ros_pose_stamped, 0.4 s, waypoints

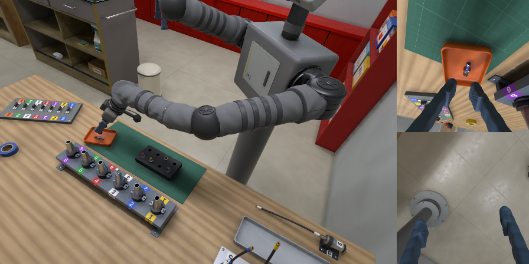R 352 -531 354, 0 0 -100, 0 -100 0, 124. L 710 -136 78, 47 -28 -83, 52 86 0, 23. Camera 629 611 762, -32 -63 -71, -93 35 10
right_pose: {position: {x: 0.3516, y: -0.5312, z: 0.3535}, orientation: {x: 1.000, y: 0.000, z: 0.000, w: 0.001}}
right_gripper: {position: 0.1240}
left_pose: {position: {x: 0.7097, y: -0.1355, z: 0.0782}, orientation: {x: 0.258, y: 0.922, z: -0.076, w: 0.278}}
left_gripper: {position: 0.0232}

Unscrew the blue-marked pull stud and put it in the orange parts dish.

right_pose: {position: {x: 0.3516, y: -0.5312, z: 0.3536}, orientation: {x: 1.000, y: 0.000, z: 0.000, w: 0.001}}
left_pose: {position: {x: 0.7091, y: -0.1356, z: 0.1617}, orientation: {x: 0.258, y: 0.922, z: -0.076, w: 0.277}}
left_gripper: {position: 0.0684}
